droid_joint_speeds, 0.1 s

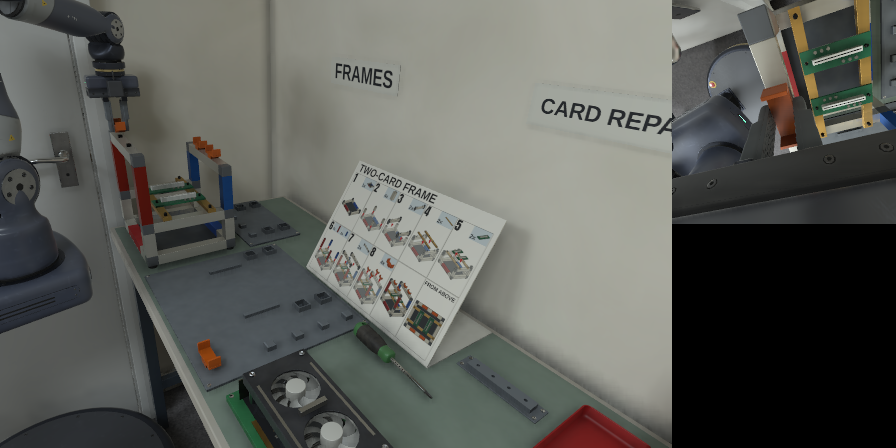R joints -29 8 94 0 78 -49, 358 168 306, 0 0 -100, 98 -21 0, 21. Torso joints 516. Base. Camera -63 -953 547, 68 61 -41, 68 -73 5

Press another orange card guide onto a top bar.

[0.00, 0.00, 0.00, 0.00, 0.00, 0.00, 1.00, 0.000, 0.000, 0.000, 0.00]
